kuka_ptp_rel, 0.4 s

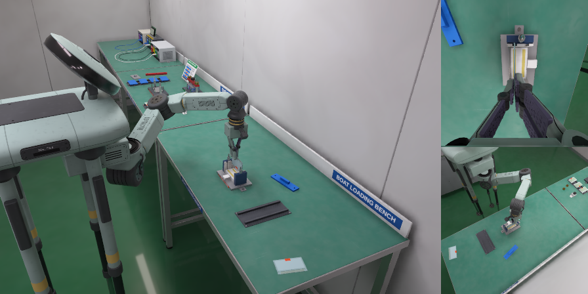R joints -49 107 73 102 69 103 39, 687 -37 111, 0 2 -100, -99 11 0, 1. Torso joints 575. Base. Camera -41 -1114 870, 45 75 -49, 86 -51 1

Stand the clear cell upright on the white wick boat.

PTP_REL {A1 -0.30, A2 -1.50, A3 1.70, A4 1.66, A5 1.64, A6 -1.64, A7 -0.46}
GRIP(0.0)
